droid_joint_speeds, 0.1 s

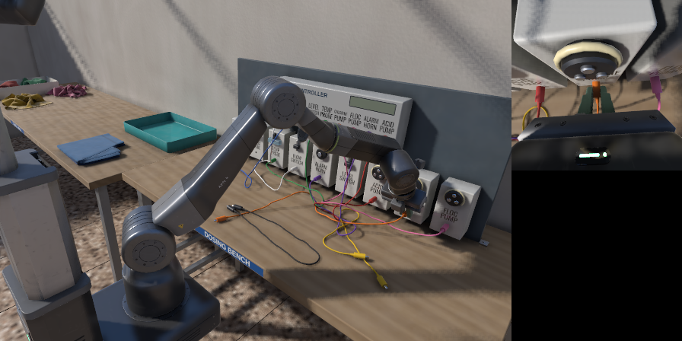R joints 28 52 55 23 43 -41, 718 -346 63, 58 0 -82, 0 -100 -1, 13. Torso joints 395. Base. Camera -240 -637 615, 65 63 -43, 70 -71 1

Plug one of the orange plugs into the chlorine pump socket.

[0.03, -0.03, 0.05, 0.05, 0.02, -0.05, 0.73, 0.000, 0.004, -0.001, 0.01]
